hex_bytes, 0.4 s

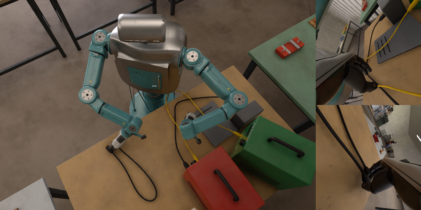R -255 1306 351, -32 93 20, -66 -7 -75, 18, tips 15 37 124, 21 70 125, 4 69 125. L 137 1210 435, -24 97 9, -46 -4 -89, 34, tips 15 -22 125, 21 -71 125, 4 -72 125. Base. Camera 1334, -1 91 41, 100 1 0

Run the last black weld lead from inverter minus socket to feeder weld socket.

57EA2677380E8EB6C9F6F80680B7FD7F97FE8047FF800802800800800800800800A4D800800800800800800800800800800800800
